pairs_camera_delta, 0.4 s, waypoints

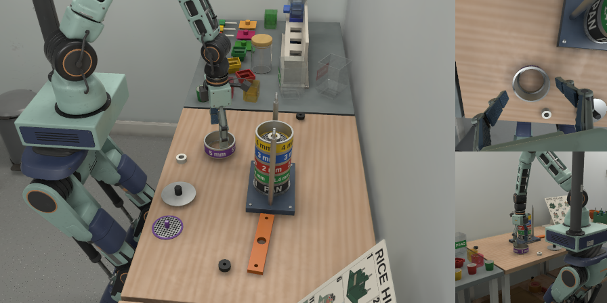R -26 -58 1430, 2 77 63, 23 62 -75, 115. Base. Camera 934, -2 -77 -64

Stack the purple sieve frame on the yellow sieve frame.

position x=+2 y=+32 z=+25 rotation rx=+0.1 ry=+0.2 rz=-0.3 | base forward=+0 left=+0 turn_left=+0.0
